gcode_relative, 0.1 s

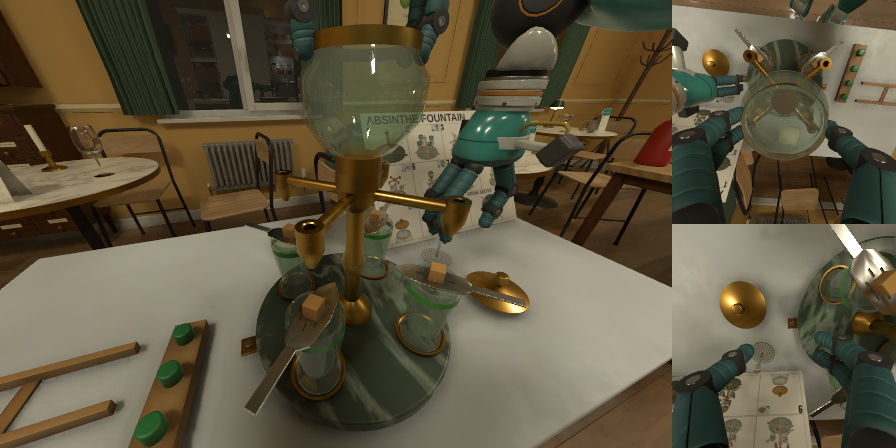R 481 -179 140, 1 0 -100, -34 94 0, 66, tips 0 -42 145, 12 41 147, -12 41 147. L 432 -18 339, 0 0 -100, -39 92 -1, 82, tips 0 50 146, 12 -48 147, -12 -49 147. Base. Head 1 30. Camera 198 2 300, 87 2 -50, 2 -100 0

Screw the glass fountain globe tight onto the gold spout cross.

T1 G91 G1 X0.0 Y0.0 Z0.0 A0.0 B0.0 C0.0 S66.2
T2 G91 G1 X0.0 Y-0.3 Z-0.1 A0.0 B0.0 C1.9 S84.1
T2 M100 (thumb) 0.0 1.2 0.0
T2 M100 (index) 0.0 -2.0 -1.0
T2 M100 (middle) 0.0 -2.1 -1.0
